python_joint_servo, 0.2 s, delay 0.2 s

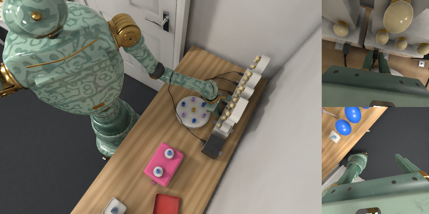R joints -30 142 -1 59 -61 99 131, 469 -544 469, 0 0 -100, 0 -100 0, 110. L joints 8 16 35 86 37 -82 17, 411 569 48, 44 25 -86, 50 -87 0, 18. Torso joints 421. Base. Camera 646 96 1102, -37 17 -91, 47 88 -2
right.servo_j([-0.518, 2.475, -0.010, 1.033, -1.070, 1.721, 2.283])
right.gripper.move(0.110)
left.servo_j([0.139, 0.283, 0.619, 1.501, 0.653, -1.426, 0.303])
left.gripper.move(0.018)
torso.move(0.421)
base.move(0.000, 0.000, 0.000)

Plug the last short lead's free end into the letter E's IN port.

left.servo_j([0.134, 0.279, 0.623, 1.523, 0.656, -1.438, 0.310])
left.gripper.move(0.032)
